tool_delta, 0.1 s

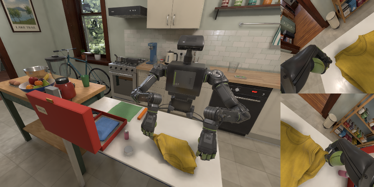R 72 561 557, 6 99 12, -40 13 -91, 0, tips 16 49 120, 23 59 126, 5 38 120, -13 47 121, -28 49 109. L 306 564 431, 6 99 13, 41 -14 90, 0, tips 13 -47 120, 24 -50 126, 2 -51 125, -13 -51 122, -28 -53 109. Base. Camera 1469, 0 45 89, 100 -1 0

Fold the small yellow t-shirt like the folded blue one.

R500500500t505529480i496473487m500498499r500500500l500500500 L503493509499500500500t499506501i501496501m500497501r500498500l500498500 B500500500
